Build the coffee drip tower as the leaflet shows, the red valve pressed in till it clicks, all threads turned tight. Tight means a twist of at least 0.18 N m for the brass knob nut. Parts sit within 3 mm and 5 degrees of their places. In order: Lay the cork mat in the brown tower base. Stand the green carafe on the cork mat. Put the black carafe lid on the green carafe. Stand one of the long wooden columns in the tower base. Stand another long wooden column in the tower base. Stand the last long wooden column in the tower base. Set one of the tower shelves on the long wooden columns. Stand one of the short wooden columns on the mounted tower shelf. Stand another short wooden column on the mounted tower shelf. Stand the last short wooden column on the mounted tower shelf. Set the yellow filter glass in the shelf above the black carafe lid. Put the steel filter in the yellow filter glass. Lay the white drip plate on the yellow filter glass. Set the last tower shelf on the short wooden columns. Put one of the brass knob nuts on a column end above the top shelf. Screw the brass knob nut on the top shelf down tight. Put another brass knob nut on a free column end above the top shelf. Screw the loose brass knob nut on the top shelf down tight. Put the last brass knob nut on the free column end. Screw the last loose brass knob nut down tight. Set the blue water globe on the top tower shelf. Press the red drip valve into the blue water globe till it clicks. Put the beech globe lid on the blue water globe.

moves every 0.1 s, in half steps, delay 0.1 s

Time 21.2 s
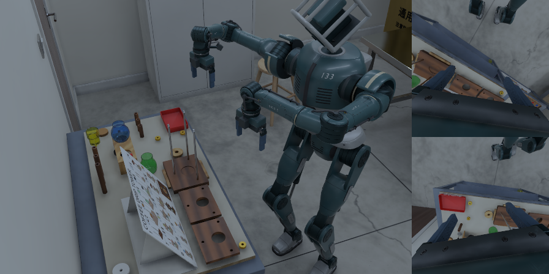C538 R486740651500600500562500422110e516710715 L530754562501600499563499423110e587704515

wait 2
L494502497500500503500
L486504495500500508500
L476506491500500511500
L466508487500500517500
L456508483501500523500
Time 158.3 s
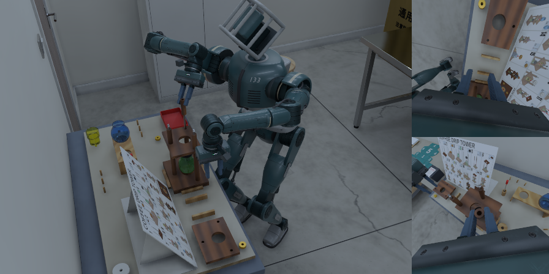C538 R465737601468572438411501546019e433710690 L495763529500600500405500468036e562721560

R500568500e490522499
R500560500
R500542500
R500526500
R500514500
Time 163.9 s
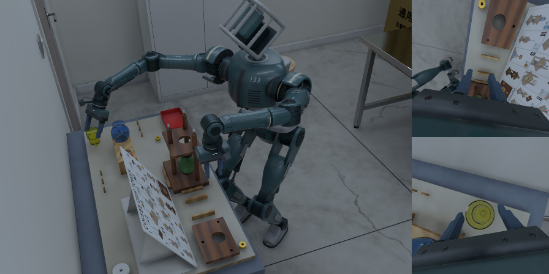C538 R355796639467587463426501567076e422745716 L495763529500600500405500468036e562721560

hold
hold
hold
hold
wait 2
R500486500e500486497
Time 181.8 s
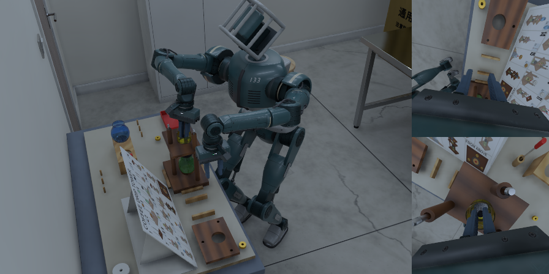C538 R465764585491598485411499546012e443717663 L495763529500600500405500468036e562721560

hold
R500502500501500499509
hold
hold
hold
R501488501 L508496500500502500500
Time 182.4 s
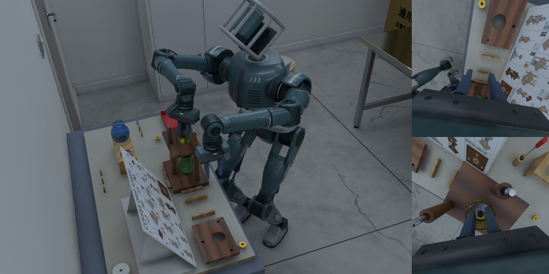C538 R465764585492599485411499546021e443717662 L495763529500600500405500468036e562721560

R504468504 L524488498499510499500
R502454510 L544478495496520499500
R496454516 L559472493493528499500
R479466527 L566470491491532497500
R452482545 L566468491490534499500
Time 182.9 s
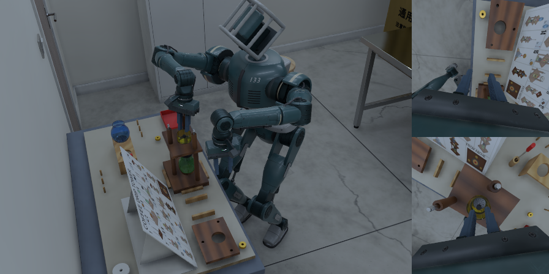C538 R465755587492599485411499546021e443713664 L506759528501600496401500485036e571719559

R435494563 L562470493492534500500
R433498577 L562472493492536500500
R446496589 L561474491492536500500
R459494599 L559472490492534500500
R473490604e473504601 L558472491492534500500
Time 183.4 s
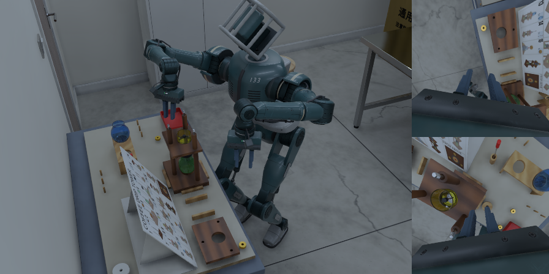C538 R450753605492598485411500546021e433715683 L521752526498599489401500515036e589718558

R483486608 L559472493490536502500
R493486606 L559472493492534503500
R498488606 L561472491493534502500
R504492595 L563470491492534503500e556506514
R505496571 L565470493493534504500
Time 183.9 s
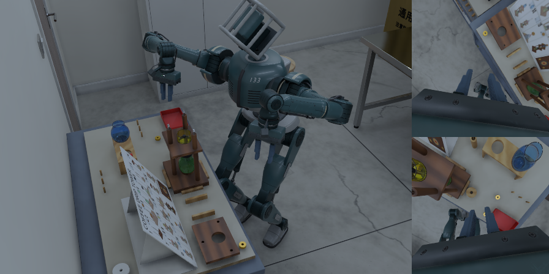C538 R446750636491598484411500546021e427718710 L539743524490598482413501549036e605720560

R504496542 L562472493494530503500
R502498516 L548480493496522502500
R500500503 L527488495499514501500
L510496498
L503498500500500500500
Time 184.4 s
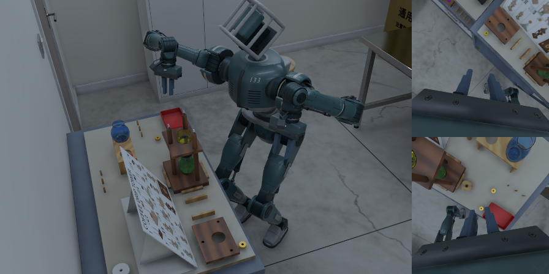C538 R447749644492599485411499546021e427720719 L552737522483597481426500567036e617723563

L500500500
hold
B500501499
B500504495
B501507490
B501511485
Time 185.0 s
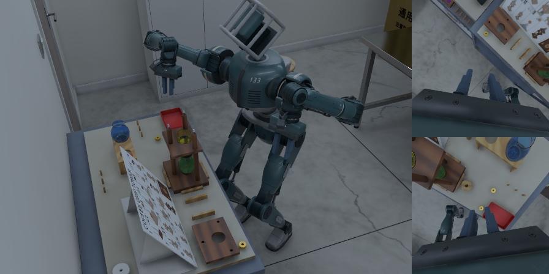C538 R447749644492599485411500547021e428720719 L551737522483597481426500567036e617723563

B502515481
B502518476
B502521471
B503524467
B504528463
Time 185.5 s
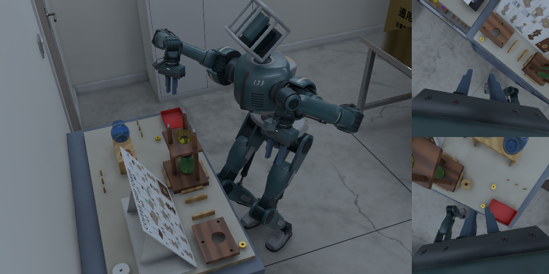C538 R451749647490599486416500555021e438720722 L543737515482597483433500574036e613723551

B504530460
B504532457
B504534454
B505535452
B505536450
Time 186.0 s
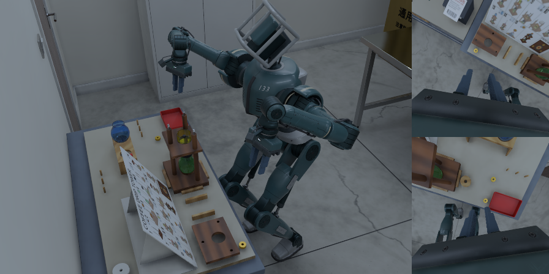C538 R458749649488599488426500568021e457720726 L527737504479597486445500584036e603723529

B505537450
B505538449
B505539448
B505538449
B505537449
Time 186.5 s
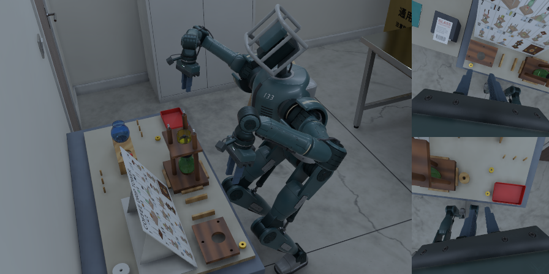C538 R467749651486599490441499581021e480720727 L507737495477597490463500593036e586723506

B505536451
B505535453
B505533455
B504531458
B503529461
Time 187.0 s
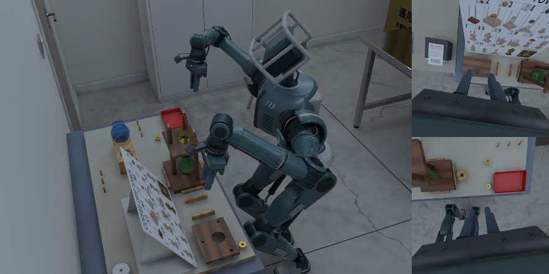C538 R475749651485599493455499589021e503720723 L488738491475597494479500598036e565723486

B503526465
B503523469
B503520473
B502516478
B501513483
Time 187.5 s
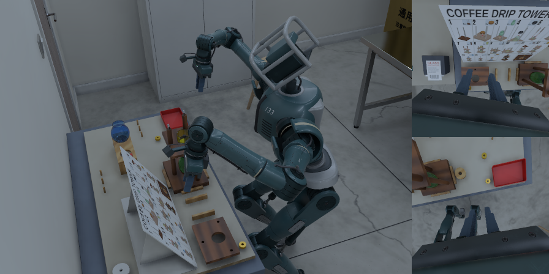C538 R481749650484599495468499595021e518720718 L473738490475597498492500600036e549723475

B501509487
B501506492
hold
B498503496
B494506489
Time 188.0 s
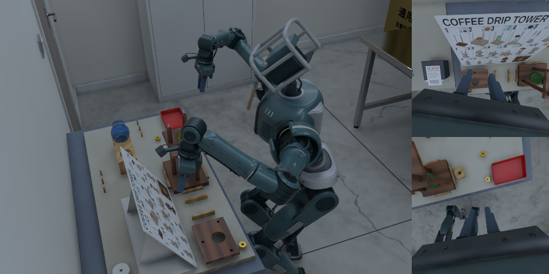C538 R482749650484599496471499596021e522720716 L469738490475597499496500600036e544723472

B491511482
R501500499 B488516475
B486520468
B483524462
B481527457
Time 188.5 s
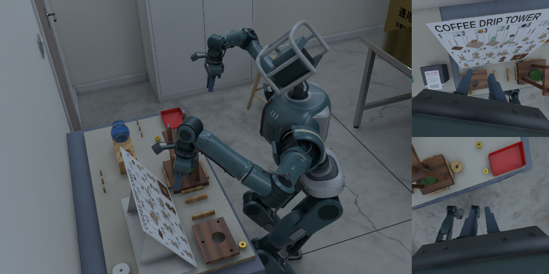C538 R494749651483599497480500598021e537720714 L465737493475597501505500600036e539723468

B479530452
B477533447
B476536444
B475537442
B474538439
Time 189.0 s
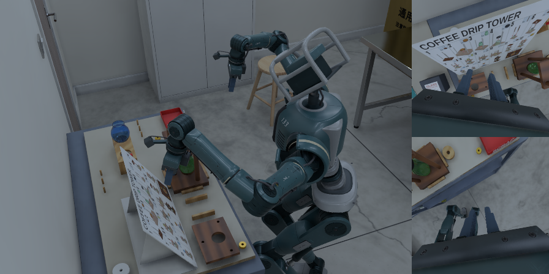C538 R518749648483599500499500600021e571720702 L459737499476597506524500597036e527723461

B474538439
B474539439
B474538439
B474538440
B475536443
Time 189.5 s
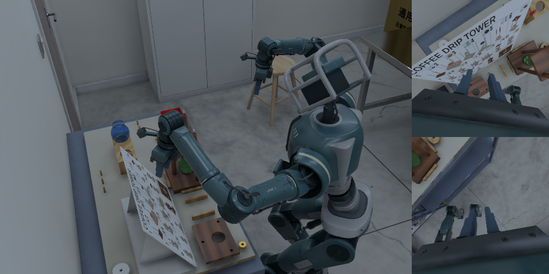C538 R542749641483599504520499598021e609720680 L453737507477597511544500590036e510723456

B477533448
B479530452
B481528456
B483524461
B485521466
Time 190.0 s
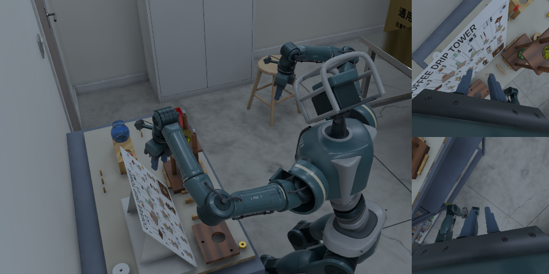C538 R565749628485599507540499591021e636720654 L449737516480597515562500578036e495723454

B488517472
B491512480
B494507488
B497503494
hold
